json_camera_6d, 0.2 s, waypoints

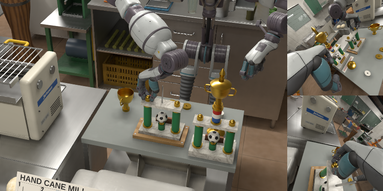R 21 5 1840, -1 81 58, -72 -41 56, 14, tips 18 42 152, 34 76 154, 9 75 153. L 457 -79 1804, 0 81 59, 72 -41 56, 29, tips 24 -24 133, 24 -92 135, 9 -54 93. Base. Camera 1273, 0 -81 -58
{"right": {"position": [0.021, 0.005, 1.840], "rotation": [-0.698, 0.410, -0.586, -0.716, -0.413, 0.563], "gripper": 0.014, "thumb": [0.018, 0.042, 0.152], "index": [0.034, 0.076, 0.154], "middle": [0.009, 0.075, 0.153]}, "left": {"position": [0.457, -0.079, 1.804], "rotation": [-0.690, -0.425, 0.586, 0.724, -0.406, 0.558], "gripper": 0.029, "thumb": [0.024, -0.024, 0.133], "index": [0.024, -0.092, 0.135], "middle": [0.009, -0.054, 0.093]}, "base": [0.000, 0.000, 0.000]}

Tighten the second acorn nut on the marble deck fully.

{"right": {"position": [0.021, 0.004, 1.839], "rotation": [-0.700, 0.411, -0.584, -0.715, -0.414, 0.564], "gripper": 0.000, "thumb": [0.019, 0.045, 0.151], "index": [0.033, 0.075, 0.153], "middle": [0.009, 0.074, 0.152]}, "left": {"position": [0.457, -0.078, 1.804], "rotation": [-0.690, -0.425, 0.586, 0.724, -0.406, 0.558], "gripper": 0.030, "thumb": [0.024, -0.023, 0.134], "index": [0.024, -0.092, 0.135], "middle": [0.009, -0.055, 0.092]}, "base": [0.000, 0.000, 0.000]}
